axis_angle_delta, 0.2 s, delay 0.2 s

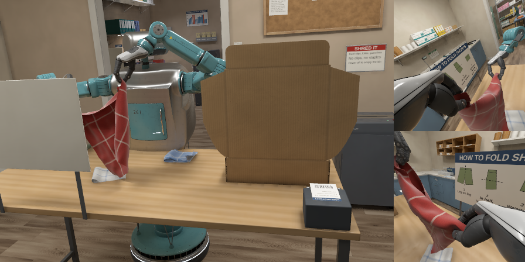R 501 -142 260, -19 60 -78, 96 28 -2, 0, tips 16 43 122, 21 57 124, 4 55 124. L 494 84 405, 1 -29 -96, -84 52 -17, 0, tips 16 -43 122, 21 -57 124, 4 -57 124. Base. Camera 1625 685 536, -93 -27 -27, -26 96 -7

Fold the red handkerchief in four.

right position: -0.1 -0.8 2.8; rotation: -0.96 -0.28 -0.06 10.3; gripper: 0.0; thumb: 0.0 0.2 -0.1; index: 0.0 -0.1 -0.1; middle: 0.0 0.0 0.0
left position: -0.2 1.1 -0.7; rotation: -0.64 0.28 0.72 5.3; gripper: 0.0; thumb: 0.0 -0.3 -0.1; index: 0.0 0.3 -0.1; middle: 0.0 0.0 0.0
base: 0.0 0.0 0.0
